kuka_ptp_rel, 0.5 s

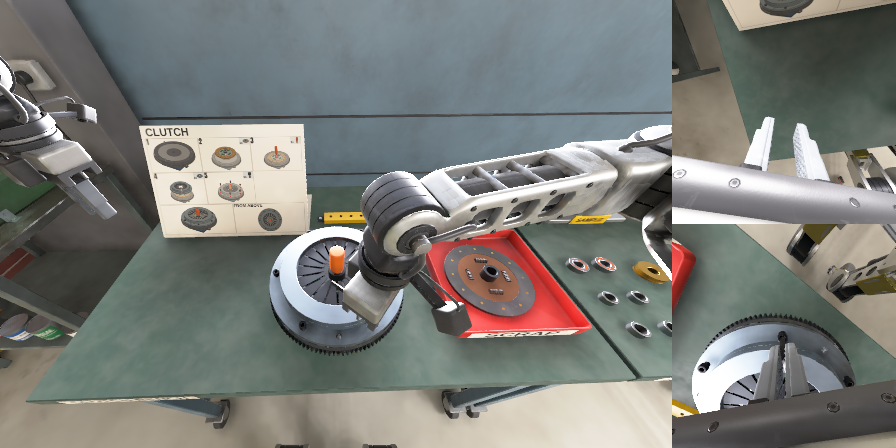R joints 89 28 -93 131 -93 88 -128, 275 -60 145, 0 0 -100, -79 62 0, 5. L joints 85 73 -70 95 -90 105 1, 419 419 233, 0 0 -100, -34 -94 1, 24. Torso joints 468. Base. Head 0 45. Camera 121 0 493, 71 0 -71, 0 -100 0

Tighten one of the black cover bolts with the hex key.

R: PTP_REL {A1 0.46, A2 0.16, A3 -0.55, A4 -0.10, A5 0.20, A6 -0.65, A7 3.09}
R: GRIP(0.0)
L: PTP_REL {A1 -0.07, A2 0.03, A3 -0.03, A4 0.02, A5 -0.02, A6 -0.10, A7 -0.01}
